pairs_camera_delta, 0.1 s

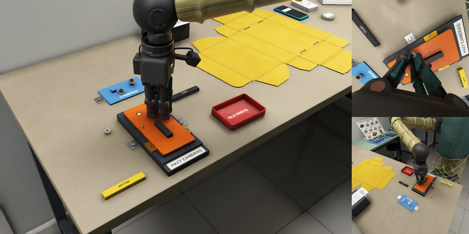R -37 -20 782, -1 76 64, -20 63 -75, 14. Base. Camera 536, 1 -77 -64

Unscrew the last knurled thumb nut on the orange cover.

position x=+0 y=-1 z=+0 rotation rx=-0.1 ry=+3.4 rz=+2.9 grip=+10 | base forward=+0 left=+0 turn_left=+0.0
